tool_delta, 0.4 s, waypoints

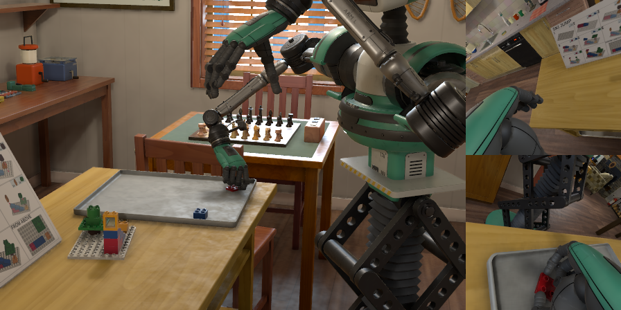R 19 634 1946, -1 100 1, 60 1 -80, 15, tips 17 25 107, 17 67 108, 7 44 67, -10 40 59, -21 40 54. L 23 197 1166, 0 100 0, 96 0 28, 96, tips 15 12 123, 21 -106 124, 4 -106 125, -13 -107 122, -28 -104 102. Base. Camera 637, 0 26 97, 100 -2 0

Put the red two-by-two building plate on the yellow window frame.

R497500496500500501485t500505498i501492496m500501496r500502498l500502497 L499499500500500500500 B500500500
